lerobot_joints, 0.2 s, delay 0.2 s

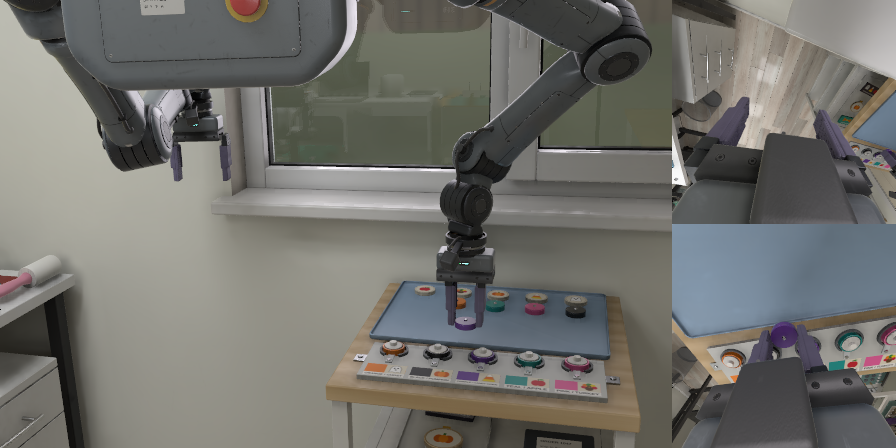R joints 56 54 -107 98 -47 -25 136, 334 -308 59, 0 0 -100, -16 -99 0, 37. L joints 34 -5 11 73 -32 -109 25, 599 229 264, 0 0 -100, 0 -100 0, 94. Torso joints 699. Base. Camera -943 -260 586, 95 13 -27, 12 -99 -4
{"right_j1.pos": 55.8, "right_j2.pos": 53.5, "right_j3.pos": -106.6, "right_j4.pos": 97.6, "right_j5.pos": -46.9, "right_j6.pos": -25.0, "right_j7.pos": 136.3, "right_grip.pos": 39, "left_j1.pos": 34.0, "left_j2.pos": -5.1, "left_j3.pos": 10.7, "left_j4.pos": 73.4, "left_j5.pos": -32.3, "left_j6.pos": -109.1, "left_j7.pos": 24.8, "left_grip.pos": 100, "t1.pos": 698.5, "forward.pos": 0.0, "left.pos": 0.0, "turn_left.pos": 0.0}

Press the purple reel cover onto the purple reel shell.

{"right_j1.pos": 52.1, "right_j2.pos": 60.7, "right_j3.pos": -109.7, "right_j4.pos": 103.8, "right_j5.pos": -39.8, "right_j6.pos": -28.5, "right_j7.pos": 132.2, "right_grip.pos": 29, "left_j1.pos": 33.9, "left_j2.pos": -5.0, "left_j3.pos": 10.5, "left_j4.pos": 73.1, "left_j5.pos": -32.3, "left_j6.pos": -108.8, "left_j7.pos": 24.9, "left_grip.pos": 100, "t1.pos": 700.4, "forward.pos": 0.0, "left.pos": -0.1, "turn_left.pos": 0.0}
